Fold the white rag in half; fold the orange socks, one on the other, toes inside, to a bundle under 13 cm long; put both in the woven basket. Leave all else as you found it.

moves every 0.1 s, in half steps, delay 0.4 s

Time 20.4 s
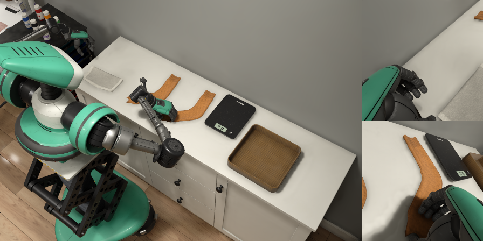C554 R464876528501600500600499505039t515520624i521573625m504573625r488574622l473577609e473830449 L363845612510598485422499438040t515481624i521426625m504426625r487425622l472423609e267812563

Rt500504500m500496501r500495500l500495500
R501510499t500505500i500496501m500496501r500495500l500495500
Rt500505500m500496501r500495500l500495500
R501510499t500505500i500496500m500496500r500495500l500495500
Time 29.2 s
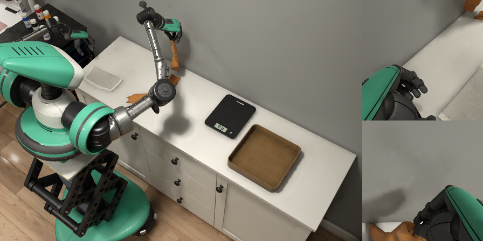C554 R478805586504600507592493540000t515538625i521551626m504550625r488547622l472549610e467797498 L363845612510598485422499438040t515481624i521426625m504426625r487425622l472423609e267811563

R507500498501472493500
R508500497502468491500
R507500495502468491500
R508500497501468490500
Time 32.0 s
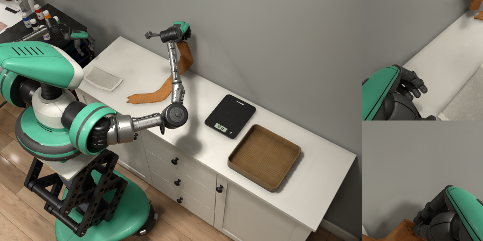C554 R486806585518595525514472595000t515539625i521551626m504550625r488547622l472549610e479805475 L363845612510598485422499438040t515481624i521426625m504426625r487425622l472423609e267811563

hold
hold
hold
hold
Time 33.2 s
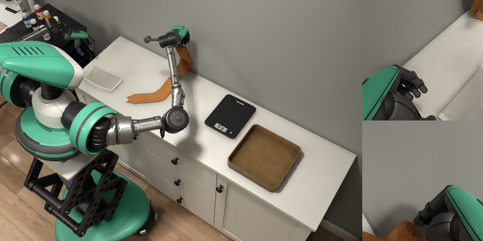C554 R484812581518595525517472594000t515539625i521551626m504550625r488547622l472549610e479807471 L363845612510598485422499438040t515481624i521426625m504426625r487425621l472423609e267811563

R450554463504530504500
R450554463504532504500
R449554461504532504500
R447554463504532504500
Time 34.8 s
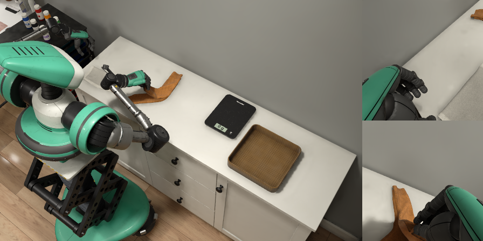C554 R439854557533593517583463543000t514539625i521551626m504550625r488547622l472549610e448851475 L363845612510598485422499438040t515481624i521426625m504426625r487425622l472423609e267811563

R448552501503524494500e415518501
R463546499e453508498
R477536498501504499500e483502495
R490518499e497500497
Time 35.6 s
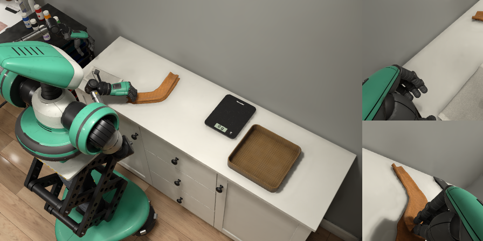C554 R423872556542591508589458517000t514539625i521551626m504550626r488547622l472549610e417862475 L363845612510598485422499438040t515481624i521426625m504426625r487425622l472423609e267811563

R500498500499500504500t501504498i500501500m500505500r499509501l498508501
R499496499499500510500t501487500i500517501m500519501r499522501l497521502
R499496499498500511500t501476499i500527499m500523500r499530500l500527500
R499496499498500511500t501475500i500526499m500523500r500524500
R500496500498500511500t500485499r501512499
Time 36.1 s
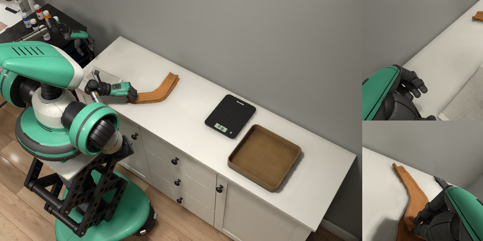C554 R423872556541591508589459517000t514539625i521551626m504551625r488549622l472551610e416862475 L363845612510598485422499438040t515481624i521426625m504426625r487425622l472423609e267811563

R500496500498500511500r501505499l502507499
R497496500498500511500i500501500l501505499
R497496500498500511500e484502499
R499496499499500510500
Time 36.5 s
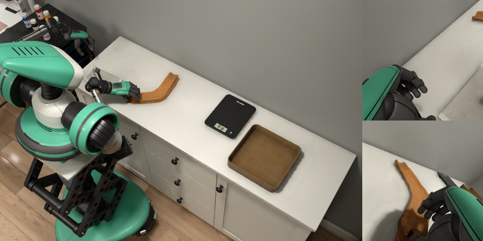C554 R422872556532594506593467517047t515516625i521578626m503577626r487578623l471577610e415862475 L363845612510598485422499438040t515481624i521426625m504426625r487425622l472423609e267811563

R499494499498500511500
R496480499496498516500e468498506
R494468500497498521500e451496509
R497476500497500521500e457494512
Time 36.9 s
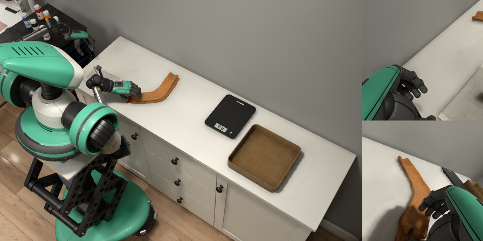C554 R422871556524597505595475518050t515514624i521579626m503579626r488580622l472582609e413862475 L363845612510598485422499438040t515481624i521426625m504426625r487425622l472423609e267811563

R501494501496500516500e481496509
R506518505496500516500e503498503
R510534507496500516500e518500498
R507540504e525504493
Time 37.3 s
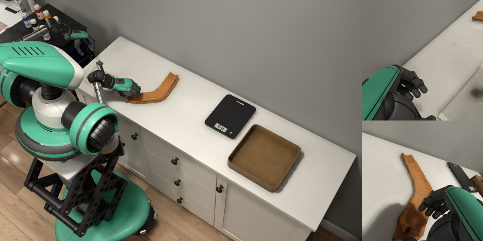C554 R420867556512599503597488519050t515514624i521579626m503579626r488580622l472582609e407862476 L363845612510598485422499438040t515481624i521426625m504426625r487425622l472423609e267811563

R501538501499500504500e528506490
R500530500e527504492
R500520500e520502493
Rm501501500
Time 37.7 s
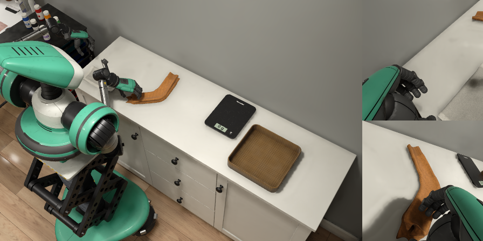C554 R421872557501600500598499519050t515514624i521579626m503579626r488580622l472582609e406861477 L363845612510598485422499438040t515481624i521426625m504426625r487425622l472423609e267811563

hold
R500508500
hold
Rt500504500i500496499m500497500r500497500l500496500
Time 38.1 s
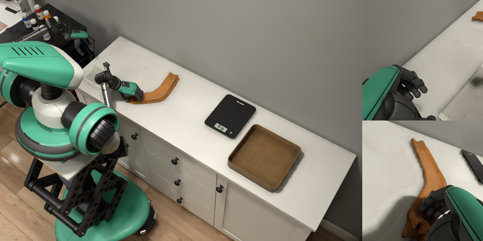C554 R421877557500600500598500519049t515514624i521579626m503578625r488580622l472582609e411862476 L363845612510598486422499438040t515481624i521426625m504426625r487425622l472423609e267811563

R501508499t500505500i500495500m500496500r500495500l500494500e507500498
R503508500t500505500i500495500m500496500r500495500l500494500e514500499
Rt500504500i500496500m500496501r500495500l500494500e517500499
R501508499t500504500i500495500m500496501r500495500l500494500
Ri500495500m500496501r500495500l500494500
R500508500t500504500m500496500r500495500l500495500e507500498
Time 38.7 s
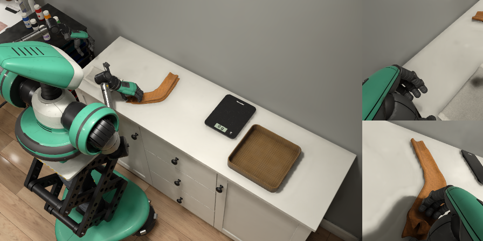C554 R422877557501600500598499519044t515518624i521577625m504576624r488577622l472577609e413862476 L363845612510598485422499438040t515481624i521426625m504426625r487425622l472423609e267811563

R500508500t500504500i500495500m500496500r500495500l500495500
R501508499i500495500m500496500r500495500l500495500
R501508499t499504500r500495500l500495500
Rt499504500i500495500m500497501r500495500l500495500
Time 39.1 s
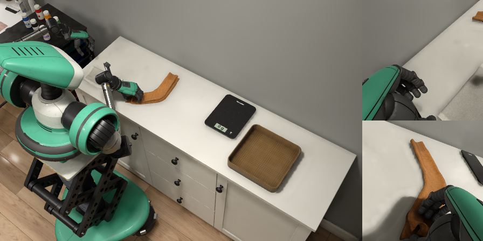C554 R422877557501600500598499519035t515522624i521572625m504571625r488571622l472570609e415862476 L363845612510598485422499438040t515481624i521426625m504426625r487425621l472423609e267811563

R500508500t500504500m500497501r500495500l500495500
Rt500504500i500495500m500497501r500495500l501495500
R500508500t500504500i500495500m500496501r500495500l501495500
R501508499t500504500m500496501r500495500l500495500
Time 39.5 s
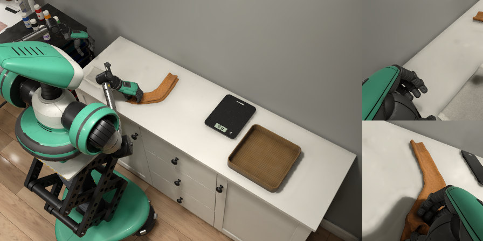C554 R423877557501600500598499519028t515525624i521568625m504567624r488566622l472565609e416862476 L363845612510598485422499438040t515481624i521426625m504426625r487425622l472423609e267811563

Rt500505500i500495500m500496500r500495500l500495500
R500510500t500505500i500495500m500496500r500494500l500495500e507500498
R500508500t500505500m500496500r500494500l500495500
R501508499t500505500i500496500r500494500l500495500
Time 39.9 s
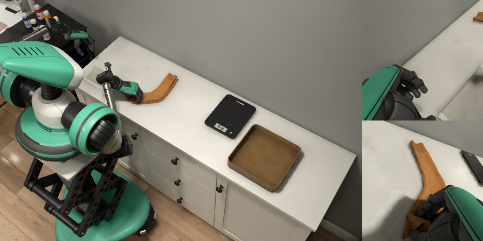C554 R423877557500600500598500519017t515531624i521563625m504562625r488559622l473558609e416862476 L363845612510598485422499438040t515481624i521426625m504426625r487425622l472423609e267811563

R501508499t500506500i500496500m500497501r500494500
R501508499t500506500i500496500m500497501
Rt500507499i500495500m500496500
R503504500501498501500t500509499i500495500m500495500
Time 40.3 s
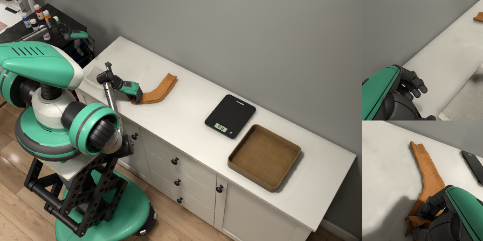C554 R424877557500600500598500519007t515535625i521558625m504557624r488552622l472552609e418861477 L363845612510598486422499438040t515481624i521426625m504426625r487425622l472423609e267811563

R510482498512496508500t500504499i500494499m499500500
R518458498522494515500t500511497i499496498m500498499e526504478
R530442497526492519500t501519494i499491497m500496498e532502480
R541440500522494520500t502526490i499488495m501493497e524500489
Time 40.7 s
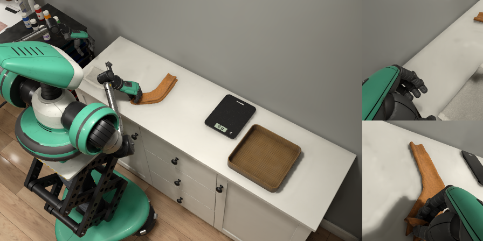C554 R424876557500600501598500519002t515537626i521554626m504554625r488548622l472549609e418862476 L363845612510598486422499438040t515481624i521426625m504426625r487425622l472423609e267811563

R557450506508496527500t502526490
R571462511494496530500i498486494
R578484512489496533500e545474536
R581504512489496530500e573470521
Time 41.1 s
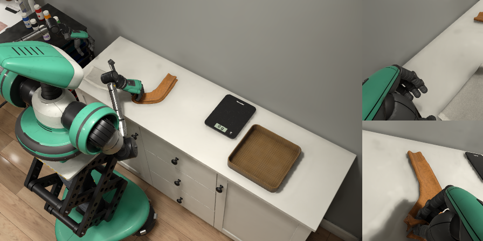C554 R428869558491599514597506524001t515539626i521554626m504554625r488547622l472549609e422862473 L363845612510598485422499438040t515481624i521426625m504426625r487425621l472423609e267811563

R578526509490498526500e575472504
R565542509491500522500e562478492
R543542507495500512500e546486482
R523534502e532492480
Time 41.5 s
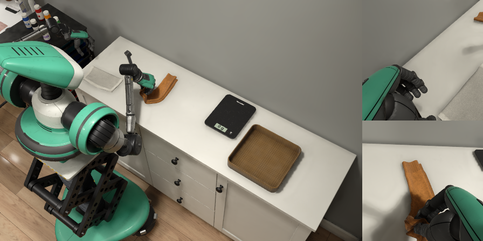C554 R443861560466593512592530526000t514540625i521554626m504554626r488547622l472549609e432857479 L363845612510598485422499438040t515481624i521426625m504426625r487425622l472423609e267811563

R508520500e516498485
hold
hold
hold
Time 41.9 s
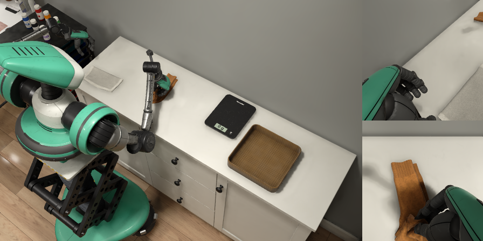C554 R455869561455589506587543525000t514540625i521554626m504554625r488547622l472549609e443854477 L363845612510598485422499438040t515481624i521426625m504426625r487425622l472423609e267811563

R500500500501500499500t503519492i500491496m500497498r499503500l499503501
R500498500504500496500t501500498i500505499m500509500r499514502l497513502
R501498501507500493500t501480500i500519500m500518500r499523501l499525501
R501498501509500490500t500474500i500523500m500522500r500524500l501526499
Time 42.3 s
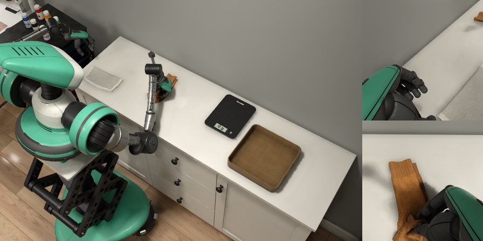C554 R455871561455589507587542525000t514540625i521554626m504554625r488547622l472549609e444854476 L363845612510598485422499438040t515481624i521426625m504426625r487425622l472423609e267811563

R503498503512500487500t500475500i500520500m500517500r501515499
R504498504513500482500t500488499i500509499r501509499l502509499
R509498505515500481500t500497499r501506499l501504499
R510500509516500482500
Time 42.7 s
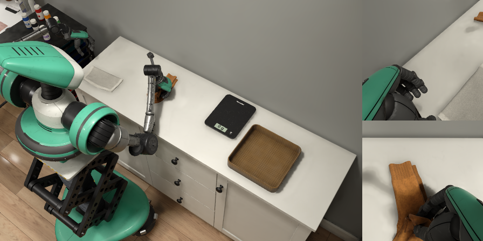C554 R456870562460591511589536526028t515526625i521570626m504570625r487568623l471571611e443854474 L363845612510598485422499438040t515481624i521426625m504426625r487425622l472423609e267811563

R516500512516500482500l500501500
R519500515513502482500
R523500519511502485500
R528498523511500488500
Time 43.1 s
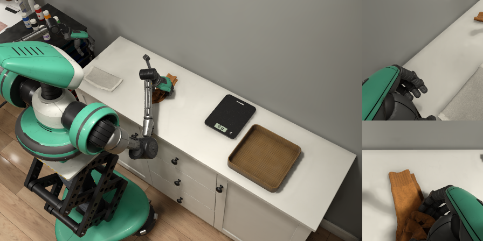C554 R458870564472594521593521530048t515515624i521579625m504579625r488578622l472580609e443856469 L363845612510598485422499438040t515481624i521426625m504426625r487425622l472423609e267811563

R532492524507500493500
R535488527
R535480530
R532474527500498500500
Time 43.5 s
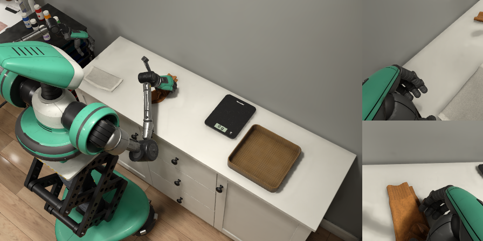C554 R463870568483594529595508531048t515515624i521579625m504579625r488579622l472581609e444856468 L363845612510598485422499438040t515481624i521426625m504426625r487425622l472423609e267811563

R523470513497486494500
R511472500493474490500
R504476498490468488500e531478499
R500482503490466488500
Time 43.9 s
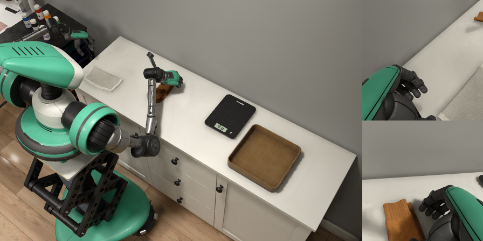C554 R470867573484594530595507531048t515515624i521579625m504579625r488579622l472581609e446854472 L363845612510598485422499438040t515481624i521426625m504426625r487425622l472423609e267811563

R498490511488466489500
R495498517488466489500
R491504524490468488500
R490508529490468488500
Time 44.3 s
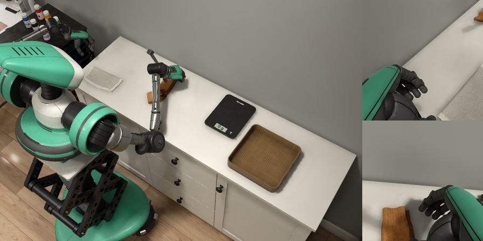C554 R473861574486597520586502551048t515515624i521579625m504579625r488579622l472581609e453848474 L363845612510598485422499438040t515481624i521426625m504426625r487425622l472423609e267811563

R489510530491466489500
R491512527491466489500
R492516523488468489500
R492522523491470489500
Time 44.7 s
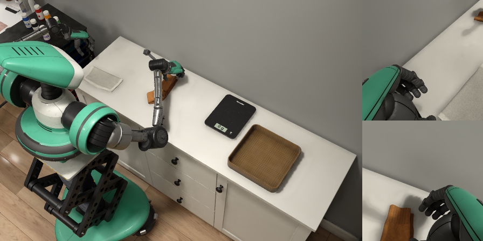C554 R471862579491599508571501571048t515515624i521579625m504579625r488579622l472581609e455844478 L363845612510598485422499438040t515481624i521426625m504426625r487425622l472423609e267811563

R492542520495480493500
R492560517
R496556510
R499538504
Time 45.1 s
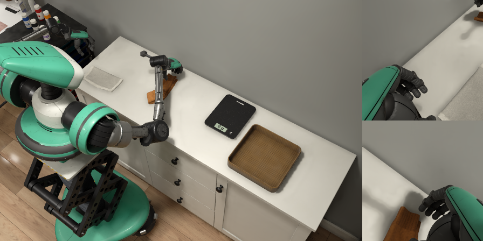C554 R470865583497600499554503584048t515515624i521579625m504579625r488579622l472581609e456842482 L363845612510598485422499438040t515481624i521426625m504426625r487425622l472423609e267811563

R500518500
hold
hold
Rt501501501
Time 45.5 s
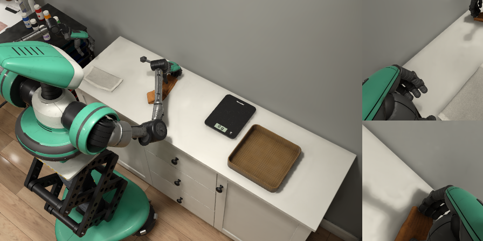C554 R469876586499600498549503587048t515515624i521579625m504579625r488579622l472581609e454843483 L363845612510598485422499438040t515481624i521426625m504426625r487425622l472423609e267811563

Rt501503501i500497500m500497500r500497500l500498500
Rt501505500i500495500m500495500r500495500l500496500
R500508497m500495500l500496500
Rt501505500i500495500m500495500r500495500l500496500
R500508497i500495500m500495500r500495500l500496500
R500510497t500505500m500495500r500495500l500496500
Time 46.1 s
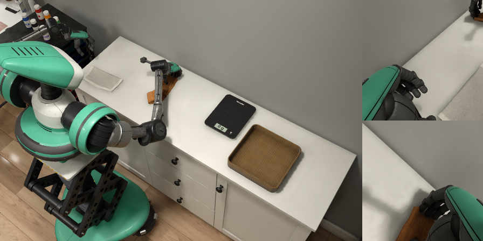C554 R469877587499600498549503587048t514515624i521578625m504578625r488578622l472580609e453843483 L363845612510598485422499438040t515481624i521426625m504426625r487425622l472423609e267811563

R498510496i500495500m500495500r500495500l500495500
Rt501506500i500495500m500495500r500495500l500495500
R500510497m500495500r500495500l500495500
R500510497t501505500i500495500m500495500r500495500l500495500
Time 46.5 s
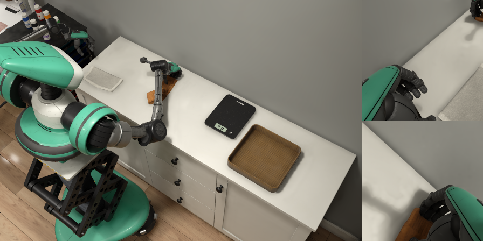C554 R469877586499600498549503587039t514517624i521571625m504571625r488571622l472575609e453843483 L363845612510598486422499438040t515481624i521426625m504426625r487425622l472423609e267811563

R500510497t501506500i500495500m500495500r500495500l500494500
R500510497t501506500i500495500m500495500r500495500l500494500
R501510496t501507500i500495500m500495500r500495500l501494500
R501510496t501507500i500495500m500495500r500495500l501494500
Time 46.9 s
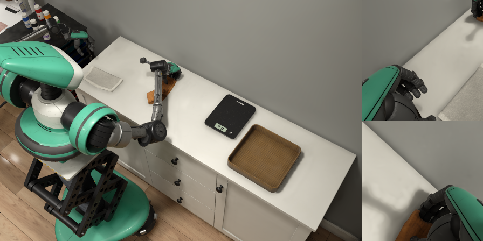C554 R468877586499600498549503587032t514519624i521566625m504565625r488566622l472569609e453843483 L363845612510598486422499438040t515481624i521426625m504426625r487425622l472423609e267811563

R500510497t501503500i500495500m500495500r500495500l500494500
R500512497i500495500m500495500r500495500l500494500
R500512497i500495500m500494500r500494500l500494500
R501512496i500494500m500494500r500494500l500494500
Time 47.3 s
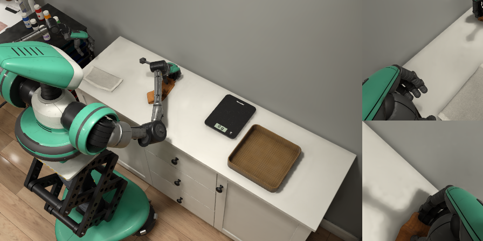C554 R468876585499600498549503587023t514522625i521561625m504559625r488560622l472562609e453844482 L363845612510598486422499438040t515481624i521426625m504426625r487425622l472423609e267811563

R500512494i500494500m500494500r500494500l500494500
Ri500494499m500495500
Rt501509499m500498499
R500510494t502517497i499494498m500497498
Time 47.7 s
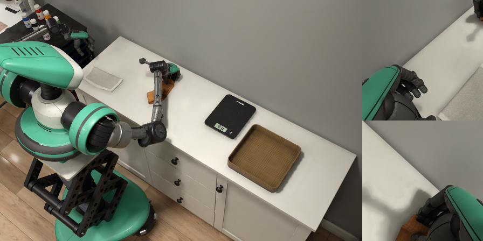C554 R468876585499600498549502587014t514524625i521554626m504552626r488552622l472554610e453844482 L363845612510598486422499438040t515481624i521426625m504426625r487425621l472423609e267811563

R498506493t503525494i499491496m501495497
R497488492507500495500t503523493i499490496m501494497
R495464487514500491500t503522493i499489495m501493497
R491442481519502491500
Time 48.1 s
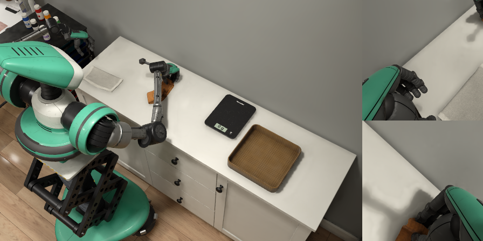C554 R467877584499600498549502587007t514526624i521548625m504548626r488548622l472549610e453844481 L363845612510598486422499438040t515481624i521426625m504426625r487425622l472423609e267811563

R488434475522502488500i498488495e515506460
R482438467523502486500t503521493
R475448456522502488500
R471462446522502488500t503522493
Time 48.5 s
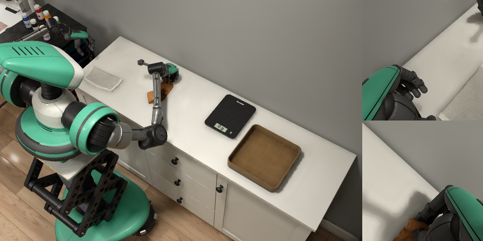C554 R467871583503600504549495587002t515531624i522548625m505548626r488548622l472549610e455846476 L363845612510598485422499438040t515481624i521426625m504426625r487425621l472423609e267811563

R468478441523500486500
R465500438525500488500
R465520438522502488500
R471536446517502491500
